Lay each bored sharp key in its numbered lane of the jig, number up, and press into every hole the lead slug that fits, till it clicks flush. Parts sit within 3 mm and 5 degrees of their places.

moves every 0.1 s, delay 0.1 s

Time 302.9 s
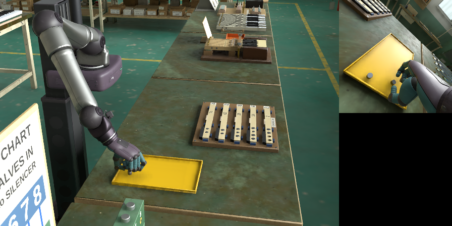C525 R466699550500600500599500485016t517525607i517568608m507543574r490540566l478539560e398584597

hold
R500502501t501505500i501495500
R500507501
R500508501i500495500
R500506501t500502500i500495500
Ri501495500
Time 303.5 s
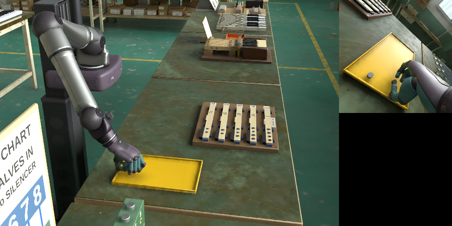C525 R466701550500600500599500485009t518529607i518564608m507543574r490540566l478539560e398585597

Rt500502500i501495500
Rt500503500i501495500
Rt500504500i500495500
Rt500500499i500499499
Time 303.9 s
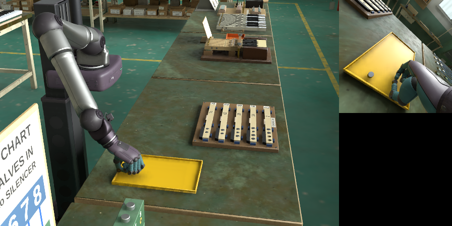C525 R466702550500600500599500485004t518532607i519558608m507543574r490540566l478539560e398586596

Rt500502498i500497498m500500499r500500499l501500499
Rt500505497i501495496m500500497r500500497l501500497
Rt501506497
Rt500506497i501493496m500500497r500500497l501500497
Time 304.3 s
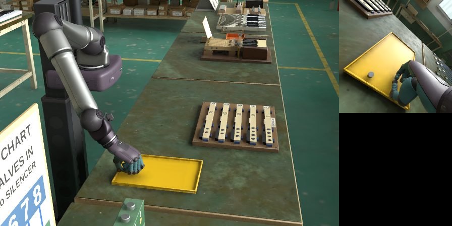C525 R466702550500600500599500485003t518533606i518557608m507543573r490540565l479539558e398586596

Rm500500497r500500497l500500498
R500494500m500500497l500500498
R500485500m500500497r500500497l500500498
R507474503
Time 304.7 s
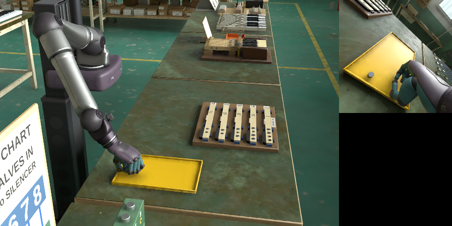C525 R466701550500600500599500485002t518533606i518557608m507544569r490540561l479539555e398586596

R519465509m500500497r500501497l500501498
R536468515
R551479521m500500497r500501498l500501498
R560491525
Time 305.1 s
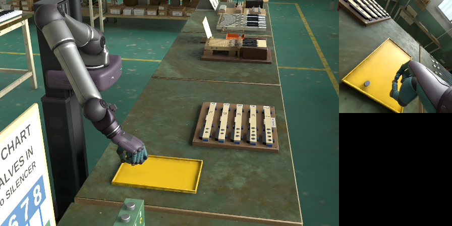C525 R471692552500600500599500485002t518533606i518557608m507544566r490541558l479540553e401578599

R564497527m500501498r499501499l500501499
R565499527
R566499527
R566499527r500501499
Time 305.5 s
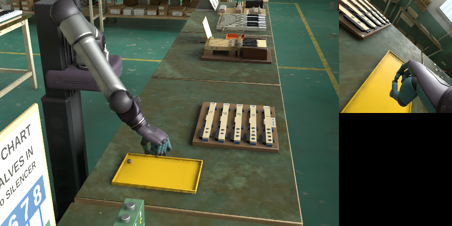C525 R492690561500600500599500485003t518533606i518557608m507544563r490542557l478541551e415575599

R565499527
R565499527
R565499527
R565499528
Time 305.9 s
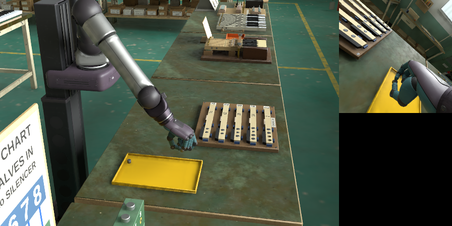C525 R514690569500600500599500485003t518533606i518557608m507545563r490542556l478542551e433575601

R565499528
R565499528
R565498528
R565498527
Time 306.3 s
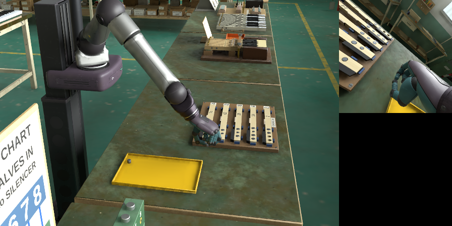C525 R536690579500600500599500485003t518533606i518557608m507545563r490542556l478542551e452576607

R565498527e556512533
R565499527e554515536
R565499528e553520538
R565499527
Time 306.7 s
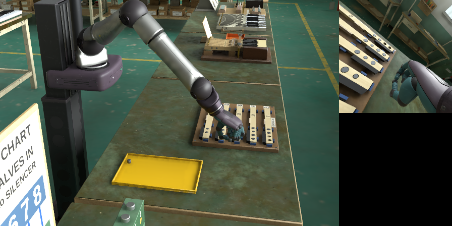C525 R558690588500600500599500485003t518533606i518557608m507545563r490542556l478542551e471580618

R565499527
R563499526
R559501525
R548505521
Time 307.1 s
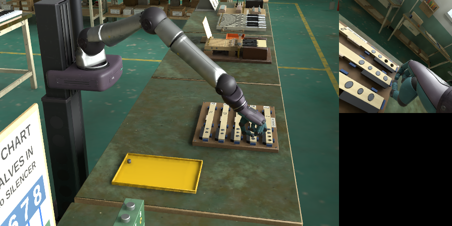C525 R580690597500600500599501485003t518533606i518557608m507545563r490542556l478542551e486589630

R532511514
R516512507
R505508502
R501502501
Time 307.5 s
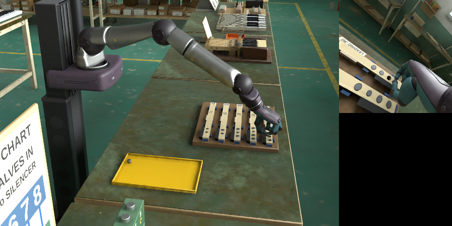C525 R594693602499600500599501485003t518533606i518557608m507545563r490542556l478542551e494601637

hold
hold
R501499505
R504499508
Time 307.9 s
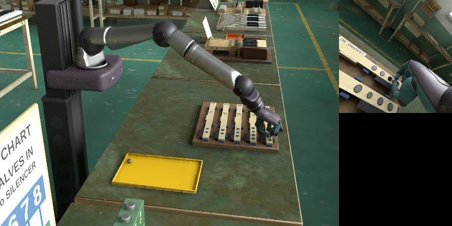C525 R594694603500600500599500485003t518533606i518557608m507545563r490542556l478542551e494602637

R505499510
R504500509
R502500506
R501501503
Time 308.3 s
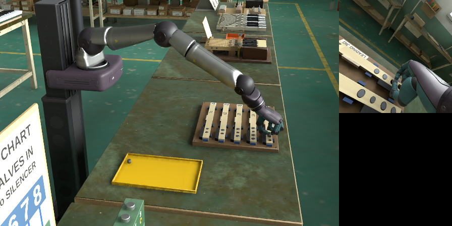C525 R596694606500600500599500485003t518533606i518557608m507545563r490542556l478542551e495603639

R500502501
R499504500
R499504500
R498504500
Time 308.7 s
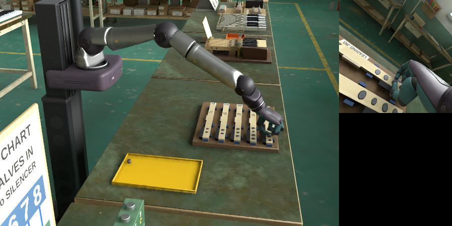C525 R596695606500600500599500485003t518533606i518557608m507545563r490542556l478542551e496604639

R498503500
hold
hold
hold
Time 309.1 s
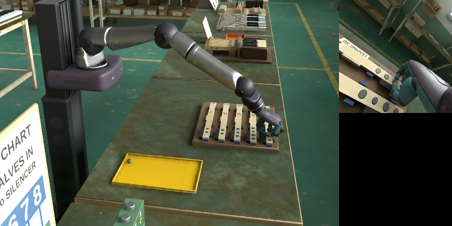C525 R596696606500600500599500485003t518533606i518557608m507545563r490542556l478542551e496604639

hold
Rt500502499i501496498
Rt500501500i500499500
Rt500498500i500502500
Rt500495500i499505500
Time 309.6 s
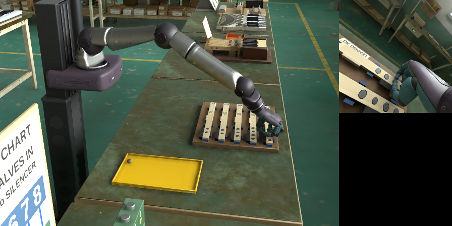C525 R596696606500600500599500485003t518533607i518558608m507545563r490542556l478542551e496604639

Rt500490501i499512500m500499503r500499502l500500502
Ri499511499m500500506r500497503l500499504
Rt499497499m500498507r500499506l500499503
Ri500501500m500500506r500499504l501498504
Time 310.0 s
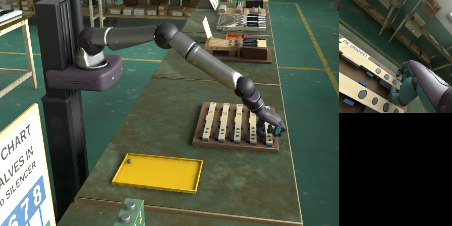C525 R596696606500600500599500485018t517524607i517569608m507544567r490540559l478541554e496605639

Rm499500505l501499504
R499498500t500501500r500500502l501499503
R498493500m500500502r500500502
R496484500500501499500r500500502l500500502
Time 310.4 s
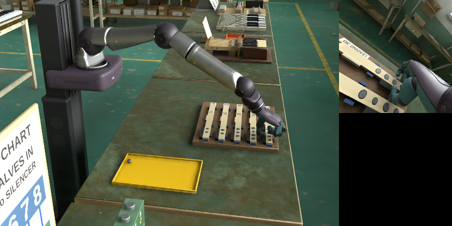C525 R596696606500600500599500485016t517525606i517569608m506544573r490540563l479539558e496604639

R485480497500505499500m500500501r500500502
R468481492500512500500r500500502
R450488486500518500500
R438493483500522500500
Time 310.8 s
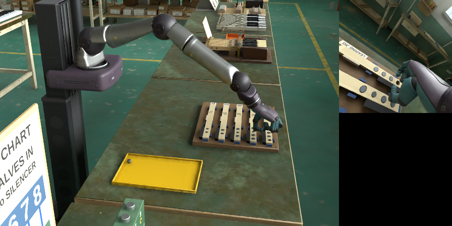C525 R590691604500600500597500477016t517526606i517569608m506543574r490540565l478539560e494596640

R433497482500523500500
R432499482500524501500
R432500482500524501500
R431500482500524501500
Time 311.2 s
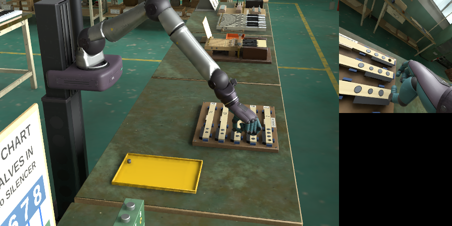C525 R569690598501600500588499452016t517526606i517569608m506543574r490540566l478539560e488579642

R430499482500523501500
R430499482500523500500
R431499482500522500500
R430500482500521500500
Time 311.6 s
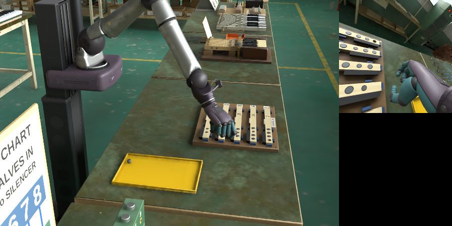C525 R546689592501600500571499430016t517526606i517569608m506543574r490540566l478539560e484570646

R430500481500520501500
R430500481500518501500
R431500481500517501500
R430500482500516501500
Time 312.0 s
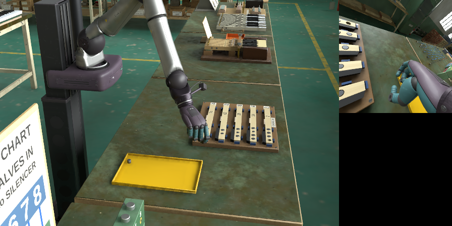C525 R522690585501600500554499416016t517526606i517569608m506543574r490540566l478539560e478564646

R430500482500516501500e475487479
R430500482500515500500e471488476
R430500482500514500500e469489474
R431500482500513500500e468491475
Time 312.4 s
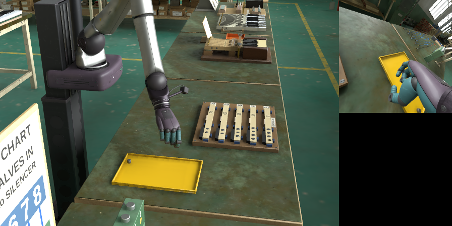C525 R499690579500600500537500407016t517526606i517569608m506543574r490540566l478539560e470559639

R431499482500513500500e466492475
R431499482500513500500e465493476
R435505483500512500500e467499474
R444515486500510500500e473508470
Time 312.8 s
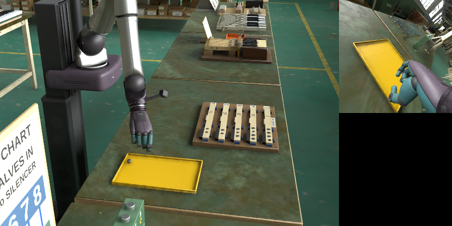C525 R476690572500600500523499403016t517526606i517569608m506543574r490540566l478539560e458556630

R459524490500507501500e483516469
R477526495
R490521498500502500500
R498512500
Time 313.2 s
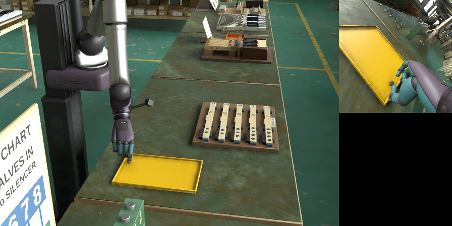C525 R463697569500600500515500401016t517526606i517569608m506543574r490540566l478539560e451560620

hold
hold
hold
R499504501t500505500i500495500
R499508501
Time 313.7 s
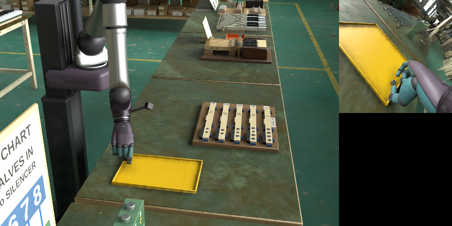C525 R463699569500600500514500401016t517526606i517569608m506543574r490540566l478539560e451563617

R499508501t501504500i501495500
Ri501495500
Ri501495500
Rt500501500i500495500
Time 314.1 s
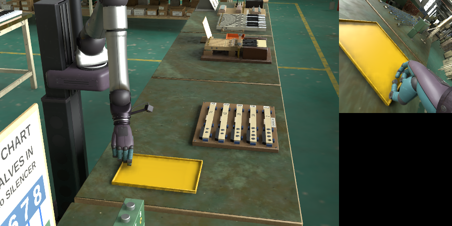C525 R463701569500600500514500401008t518530606i518563608m506543574r490540566l478539560e452564616

Rt500503500i500495500
Rt500504500i501495500
Rt500504500
Rt500501499i500498498l501500499
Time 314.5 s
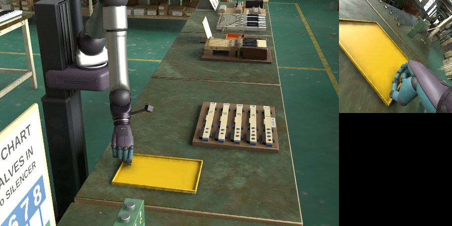C525 R463701569500600500514500401004t518532607i518558609m506543574r490540566l478539560e452565616

Rt500503498i500496497m500500497r500501498l501500498
Rt501505497i501494496r500500497l501500497
Rm500500497r500500497
R500498501t500506497i501493496m500500497r500500497l501500497
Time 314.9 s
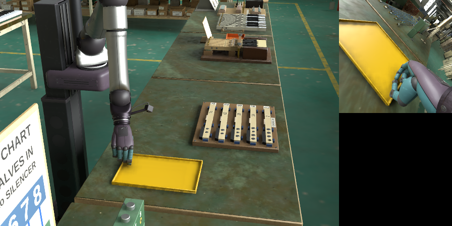C525 R463702569500600500514500401003t518533606i518558608m506544572r490540564l479539558e452565616

R500490501m500500497r500500497
R501480501m500500497r500500497l500500498
R510469503500497500500t500504498i501494497m500500497r500500497l500500498
R523465506500494500500t500502499i501496498m500500497l500500498
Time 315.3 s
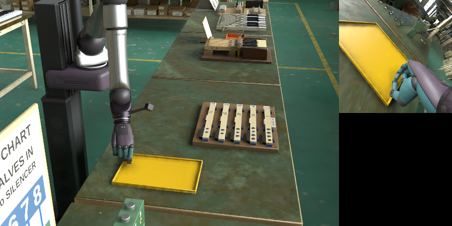C525 R463699569500600500514500401002t518534606i518558608m506544568r490540560l479540555e451563618

R541473509500490500500m500501498r500501499l500501499
R555485512500487500500r499502500
R563495513500485500500
R566498514500484500500
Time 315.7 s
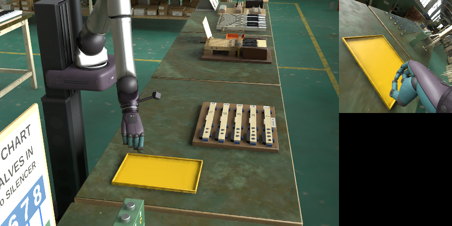C525 R474690571500600500523500403003t518533606i519558608m506544566r490541559l479540553e455556627

R567499514500485500500
R567499514500485500500m500500501
R567499513500485500500
R566499514500484500500
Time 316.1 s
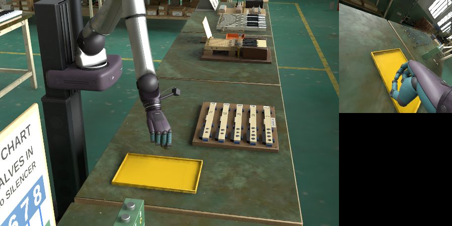C525 R500690576500600500542500409003t518533606i519558608m506545566r490542559l478541553e468560635

R566499514500484500500
R566499514500484499500
R566499513500484499500
R566499513500484499500
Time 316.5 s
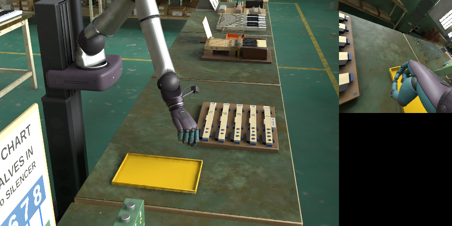C525 R523690581500600500559500419003t518533606i519558608m506544566r490542559l478541553e475564639

R566499514499484499500
R566499514499485499500
R566499514500485500500
R566499513500485500500i501495498
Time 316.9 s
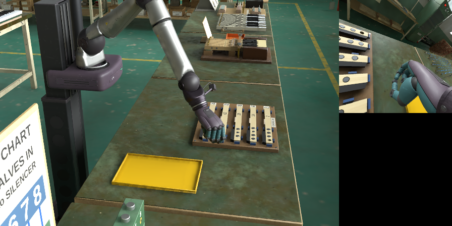C525 R542690585500600500571500430003t518533606i519558608m506544566r490542559l478541553e481569641

R566499513500484500500i501494497
R566499513500484499500t500503499m500500499r500501499l500500499
R566499514500484499500t500504498i501493496m500500498r500501498l500501498
R565499514500485499500t500505498m500500497
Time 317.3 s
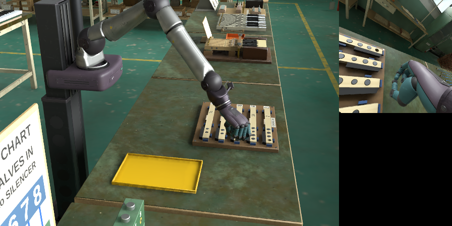C525 R568690590499600500584500446003t518533606i519557609m506545566r490542558l478541553e489582642

R561500513500485499500t500506497i501492496r500501498
R555503511500487499500
R539508508500491499500
R523512504500495499500
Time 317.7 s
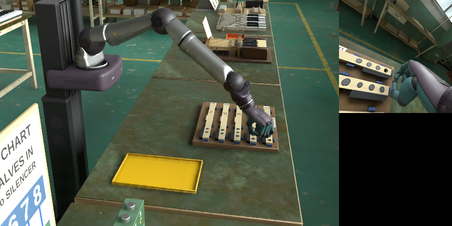C525 R586690594499600500591501459003t518533606i518557609m506544563r490543556l478542551e494593641

R509509502
R503505501500499499500t500504498i501494496m500501499
Rt500502499i501496497m500500501
Rm500500502r500499501l501500501
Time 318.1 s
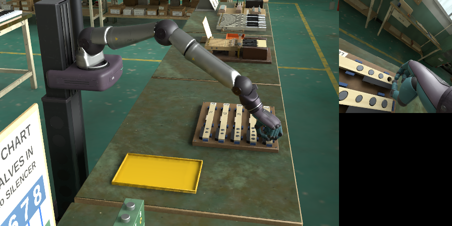C525 R592694596500600500593500463003t518533606i518557609m506545563r490543556l478542551e496602640

R499499500m500499503r500499502l501499502
Rr500499502
R500499502
R502499506
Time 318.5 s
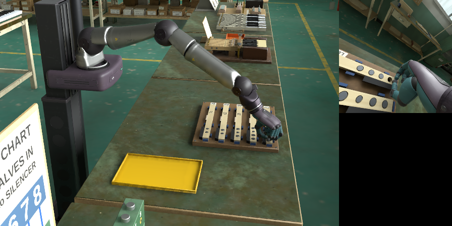C525 R593694596500600500593500463003t518533607i518558608m506544566r490542558l479541553e496602640

R504499509
R505499510
R503499508
R501500505
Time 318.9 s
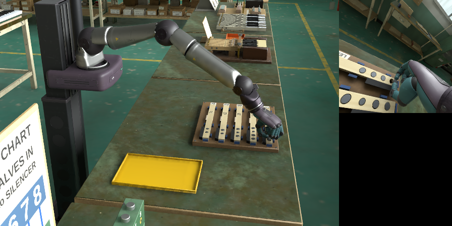C525 R594694598500600500593500463003t518533607i518558608m506544566r490542559l479541553e497602642

R499502502
R499503500
R499505500
R499504500
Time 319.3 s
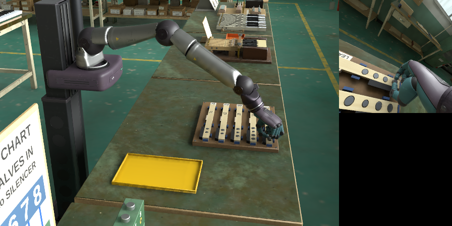C525 R594695599500600500593500463003t518533607i518558608m506544566r490542559l479541553e497603642

R499503500
hold
Ri501495498m500500501
Rt500503498i501494497m500501500
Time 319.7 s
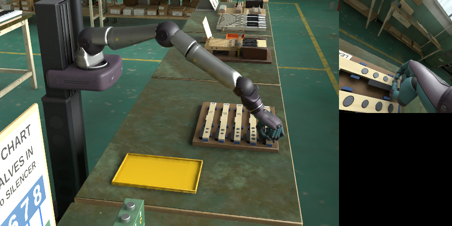C525 R594696599500600500593500463003t518533606i518558608m506544566r490542559l479541553e497604642

Rm500500499r500500499l500501499
Rt500503499
Rt500502499i501495498m500500499
Rt500501500i500498500m500501500l500499500
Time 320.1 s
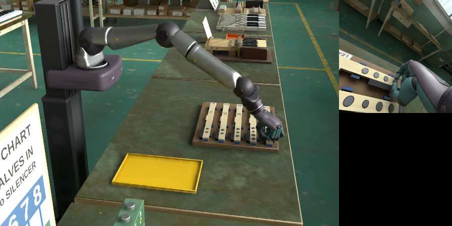C525 R594696599500600500593500463003t518533606i518558608m506544565r490542558l478541553e497604642

Rt500499500i500501500m500500501r500500501l500499501
Rt500496501i500503500m500500501
Rt500495500i500505499
Rt499491499i498512499m500499504r500500502l501500502
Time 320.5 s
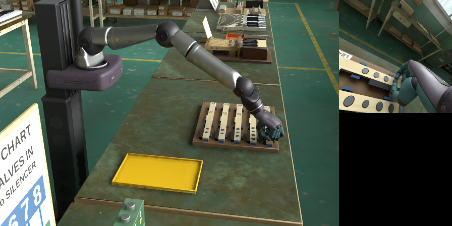C525 R594696599500600500593500463005t518532607i518559609m506544566r490542559l478540553e497604642

Rt499495499i498510499m500500506r500500503l500500503
Ri499505500m500500506r500501504l500500503
Rm500500504r500500502l500500503
Rm500500503r500500502
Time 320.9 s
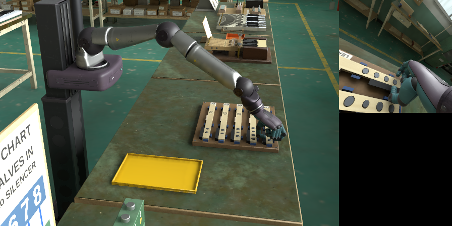C525 R595696599500600500593500463017t517525606i517569608m506544572r490542562l478540556e497604642

R499497500
R499490500m500500501r500500502l500500501
R499482500r500499501
R499477500r500499501e500488507
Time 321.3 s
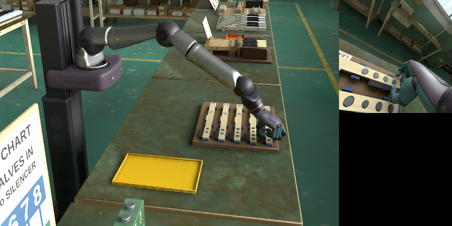C525 R595694599500600500593500463017t517525606i517569608m506544574r490542564l478540558e497602642

R498477501r500499501l501499501e501488506
R498485501e501493505
R499491501r500499501e500497501
hold
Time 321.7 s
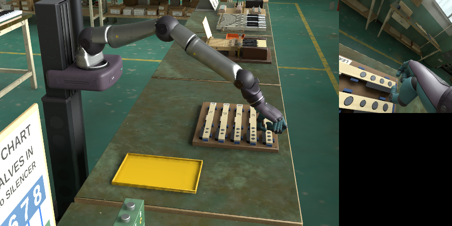C525 R594688599500600500593500463017t517525606i517569608m506544574r490541565l479539559e497599644

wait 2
R499499500
Rt513507503i500507503m500500505r500500501
Rt536524501i500531509m498510532r499500517l501498505
Rt547543490i502555502m497554551r496527549l497507529
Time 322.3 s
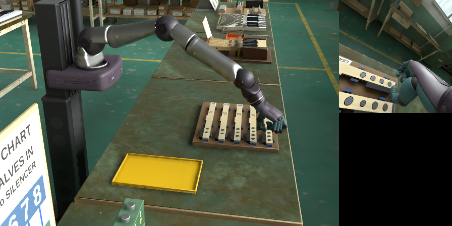C525 R595688599500600500593500463016t520526607i517570609m506544575r490540566l479539559e497599644

Rt536556475i507561487m498597529r491578546l487541544
Rt506557466i508537485m500597493r493597515l479577523
Rt490540473i507515489r496573487l481571499
Rt492518484i504506494m501511492r500531483l494539487
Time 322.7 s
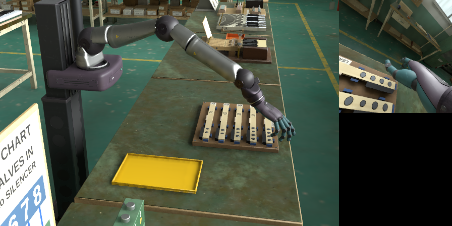C525 R595688599500600500593500463036t571584587i522636604m503633619r482609619l465577605e497599644

Rt495502500i499492508m500493506r500510492l500512491
Rt497485511i492465524m499453521r501481511l502498502
Rt488471516i491429527m500412500r504429513l507462513
Rt476459509i495425515m502412467r507404479l515427496
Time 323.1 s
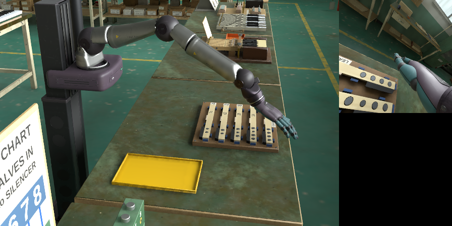C525 R595688599500600500593500463018t559599578i522628612m504634618r482637605l459617591e497599644

Rt468457497i499445501m503445452r507427453l516431467
Rt475469493r503471454l504462457
Rt486484494i501490497l505492473
Rt494495497i500497499m500499494r500500492l504500494
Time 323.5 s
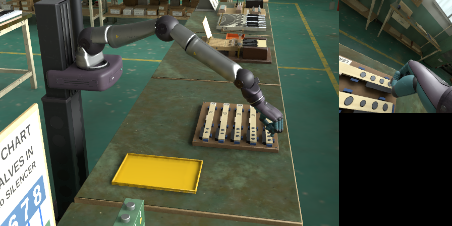C525 R594688599500600500593500463000t528550584i516553626m506544580r490540574l474538569e497599644

R499499502t497498498i500498500l502500497
R501500512500497500500i500498500
R503500525500493500500i500498499
R506501542500489500500
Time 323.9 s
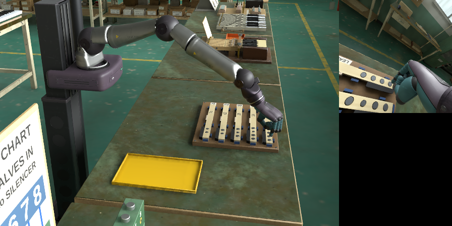C525 R595688600500600500593500464000t521545580i517549625m506543575r490540566l478539560e497598644

R507501551500487500500
R507502550500487500500i500499500
R505504540500489500500i500498500
R503507524i500499500
